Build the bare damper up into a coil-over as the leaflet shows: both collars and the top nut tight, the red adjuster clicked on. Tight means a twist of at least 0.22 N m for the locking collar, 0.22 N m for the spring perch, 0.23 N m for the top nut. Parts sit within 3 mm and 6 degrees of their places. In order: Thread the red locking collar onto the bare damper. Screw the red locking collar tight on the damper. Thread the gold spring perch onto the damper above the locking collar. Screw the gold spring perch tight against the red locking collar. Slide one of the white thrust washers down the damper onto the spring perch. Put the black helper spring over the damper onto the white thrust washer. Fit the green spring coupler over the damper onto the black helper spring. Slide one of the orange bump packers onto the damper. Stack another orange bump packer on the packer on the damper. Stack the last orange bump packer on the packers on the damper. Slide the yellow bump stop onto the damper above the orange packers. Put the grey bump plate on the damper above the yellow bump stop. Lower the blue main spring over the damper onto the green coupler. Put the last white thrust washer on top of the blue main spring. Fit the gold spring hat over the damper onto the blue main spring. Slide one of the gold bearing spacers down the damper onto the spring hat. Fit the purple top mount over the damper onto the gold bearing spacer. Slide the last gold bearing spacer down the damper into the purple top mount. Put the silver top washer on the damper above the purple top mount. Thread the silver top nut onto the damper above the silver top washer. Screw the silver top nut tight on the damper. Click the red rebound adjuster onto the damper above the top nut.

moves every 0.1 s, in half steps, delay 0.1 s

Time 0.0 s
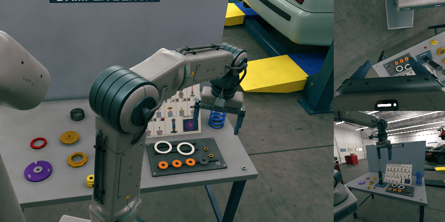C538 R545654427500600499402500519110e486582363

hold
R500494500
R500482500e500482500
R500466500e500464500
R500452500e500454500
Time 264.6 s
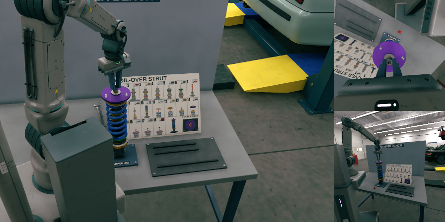C538 R462670499499600499414499448016e433564431

R500500502502614500500
R500500502500616500500
R500500502500616500500
R500500502500616500500
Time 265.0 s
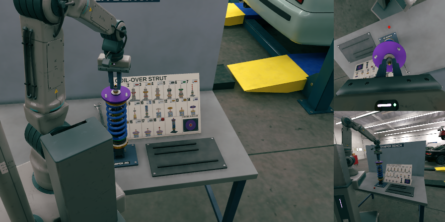C538 R462670499499600499404500527016e433564431

R500500502500614500500
R500500502500614500500
R500500502500616500500
R500500502500616500500
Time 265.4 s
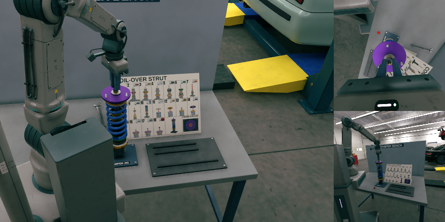C538 R462671500499600499455501589016e433564431

R500500502500614498500
R500500502500614500500
R500500502500616500500
R500500502500616500500
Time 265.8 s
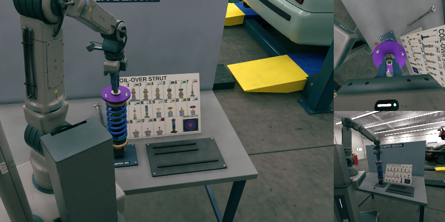C538 R462671500499600499526501597016e433564431

R500500502500614500500
R500500500500608498500
R500500500500600498500
R500500500500584500500
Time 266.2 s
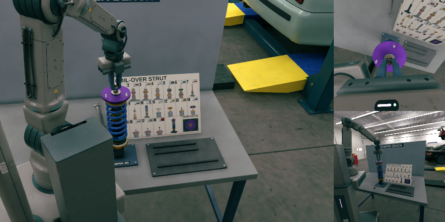C538 R462671500499600499588501547016e432564431

R500500500500570500500
R500500500500552500500
R500500500500534500500
R500500500500518500500
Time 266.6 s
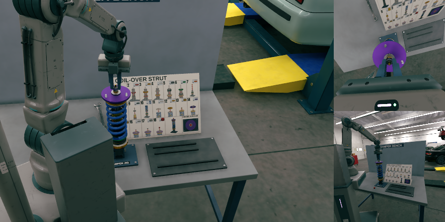C538 R462671500499600499600501497016e432564431

hold
hold
R500500500500500500511
R500500500500498500500
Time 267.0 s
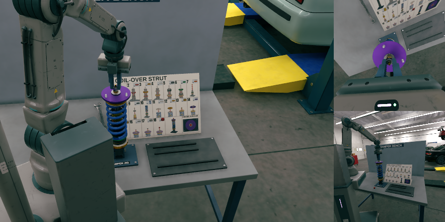C538 R462671500499600499599500489019e432564431

R500500500500484500500
R500500500500466500500
R500500500500446500500
R500500500500430500500
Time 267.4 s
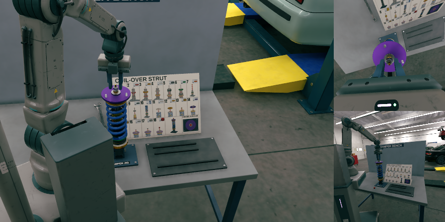C538 R462671500499600499600501501027e432564431

R500500500500412500500
R500500500500400500500
R500500500500392500500
R500500500500388500500
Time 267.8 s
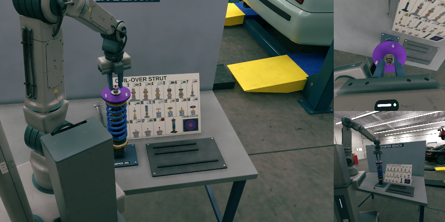C538 R462671500500600499582501558027e432564431

R500500500500384500500
R500500500500384500500
R500500500500386500500
R500500500500386500500
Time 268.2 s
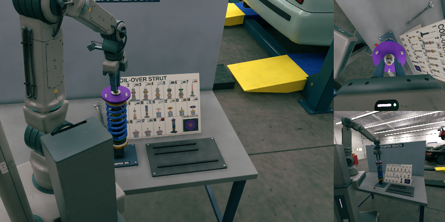C538 R462671500500600499503501600027e432564431

R500500500500384500500
R500500500500384500500
R500500500500386500500
R500500500500386500500
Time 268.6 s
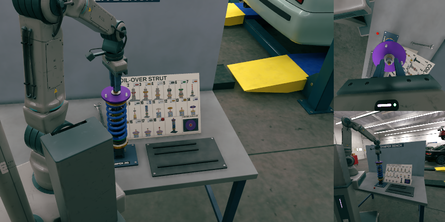C538 R462671500500600499428500570027e432564431

R500500500500386498500
R500500500500384498500
R500500500498384500500
R500500500498384500500
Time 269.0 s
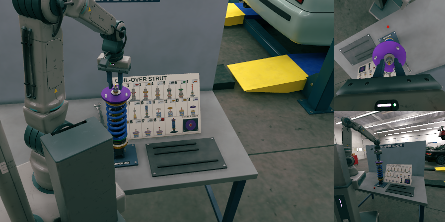C538 R462671500500600499400500494027e432564431

R502500500500386500500
R500498500500386500500
R500498500500386500500
R500500500500386500500
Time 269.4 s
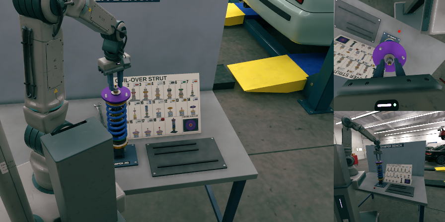C538 R462671500500600499429499429027e432564431

R500500500500392500500
R500500500500400500500
R500500500500414500500
R500500500500430500500
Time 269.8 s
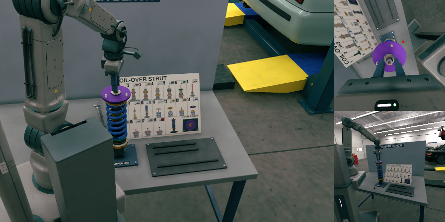C538 R462671500500600499499499400027e432564431

R500500500500450500500
R500500500500466500473
R500500500500482500500
hold
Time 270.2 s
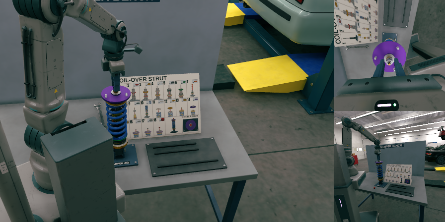C538 R462671500500600499540499408016e432564431

hold
R500500500500504500500
R500500500500518500500
R500500500500534500500
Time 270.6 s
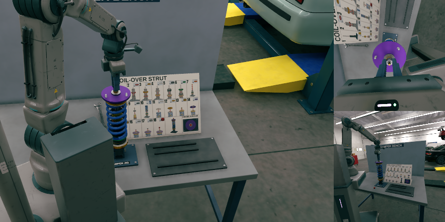C538 R462671500500600499539499408016e432564431

R500500500500552500500
R500500500500570500500
R500500500500588500500
R500500500500600500500
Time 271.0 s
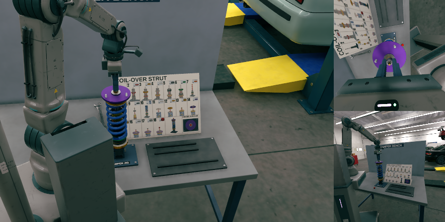C538 R462671500500600499497499400016e432564431

R500500500500608500500
R500500502500614500500
R500500502500616500500
R500500502502614500500
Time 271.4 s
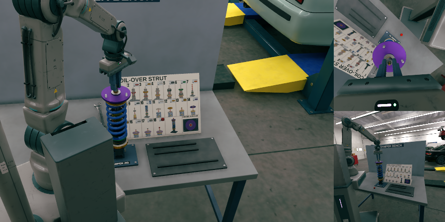C538 R462671499500600499435499424016e432564432

R500500502501614498500
R500500502500614500500
R500500502500616500500
R500500502500616500500e505500497
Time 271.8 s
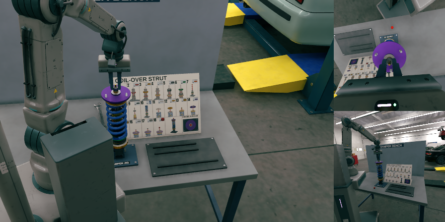C538 R462671499500600499400500497016e432564432

R500500502500614500500
R500500502500618500500
R500500502502616500500
R502500501501614498500
